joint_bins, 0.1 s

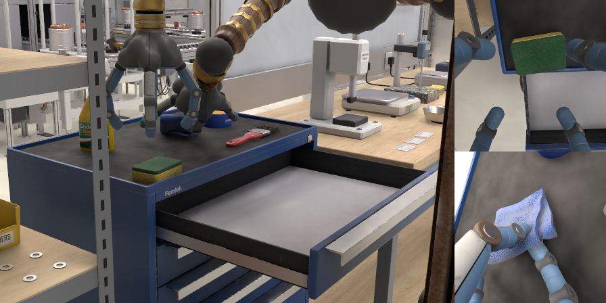R joints 22 97 -116 118 48 -98 -44, 695 -128 1011, 62 -43 -66, -55 37 -75, 3, tips 0 -13 180, 123 0 175, -4 10 178, -116 0 177. L joints -68 92 88 128 87 90 -108, 533 179 1085, 0 1 -100, 67 -74 -1, 115, tips 0 67 179, 67 0 179, 0 -67 179, -67 0 179. Torso joints 371. Camera -304 1051 1356, 57 -77 -27, -80 -60 1

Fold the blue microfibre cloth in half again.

129 127 129 129 128 129 129 0 128 128 128 128 128 128 128 128 128 128 128 128 128 128 128 128 128 128 128 150 128 128 128 128 128 128 128 128 128 128 128 128 128
